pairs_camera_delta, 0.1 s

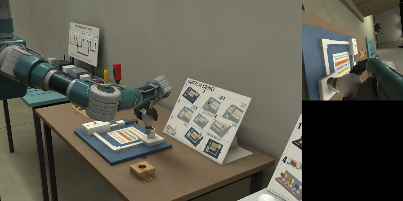R -12 72 1531, 25 63 74, -90 -12 42, 50, tips 15 14 124, 24 79 125, 6 79 125, -10 43 56, -22 42 51. Base. Camera 688, -1 -95 -31

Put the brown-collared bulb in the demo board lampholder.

position x=+6 y=-22 z=+45 rotation rx=+0.0 ry=-3.8 rz=-1.1 grip=-15 thumb thumb_x=+2 thumb_y=+30 thumb_z=-7 index index_x=-2 index_y=-15 index_z=-2 middle middle_x=+0 middle_y=-14 middle_z=-3 ring ring_x=+0 ring_y=+0 ring_z=+0 little little_x=+0 little_y=+0 little_z=+0 | base forward=+0 left=+0 turn_left=+0.0
